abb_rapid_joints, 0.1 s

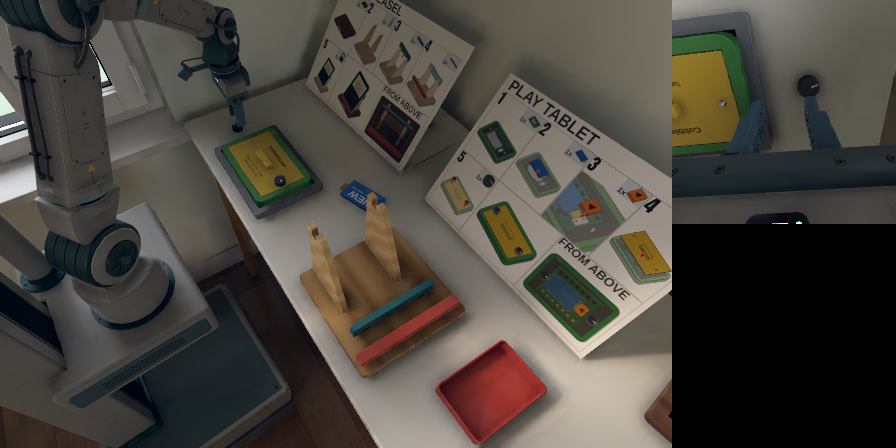R joints -31 18 1 109 -1 52 38, 446 241 824, 0 0 -100, 10 100 0, 38. Torso joints 333. Camera 173 -568 1473, 34 49 -80, 81 -58 -2
MoveAbsJ [-31.2,18.4,1.1,109.3,-0.6,52.4,38.1], vmax, fine, tool0;
g_MoveTo 37.8;
Set_torso [332.9];

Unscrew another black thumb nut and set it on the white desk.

MoveAbsJ [-31.3,14.5,-4.9,113.6,1.5,52.2,58.7], vmax, fine, tool0;
